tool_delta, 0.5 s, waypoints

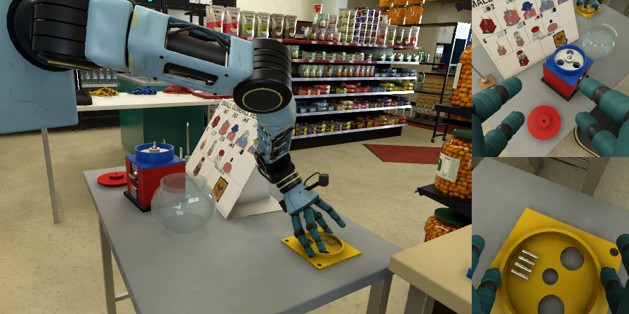R 218 400 696, 56 73 -38, -56 0 -83, 112, tips 19 -67 130, 19 67 130, -19 58 133, -19 -58 133. L -438 44 1065, 75 65 -16, -21 1 -98, 51, tips 19 33 131, 19 -33 131, -19 -33 131, -19 33 131. Base. Camera 432, 1 30 96, 100 -3 0

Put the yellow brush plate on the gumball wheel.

R519499470511499488500t500500500i500500500m500482503r500518503 L500499500500500500501t500500500i500499500m500500500r500500500 B500500500
